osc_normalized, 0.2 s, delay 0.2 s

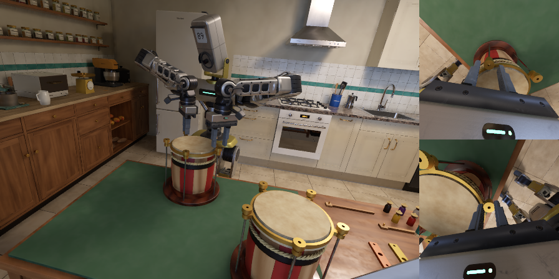R 382 17 245, 0 0 -100, -70 -71 0, 23. L 471 211 259, 0 0 -100, 79 -61 0, 38. Base. Camera 1212 463 572, -87 -34 -36, -40 91 8

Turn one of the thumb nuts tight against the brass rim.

[0.000, 0.000, 0.000, 0.000, -0.001, -0.029, 0.99, 0.001, -0.001, -0.007, 0.000, -0.001, 0.051, 0.31, 0.000, 0.000, 0.000]
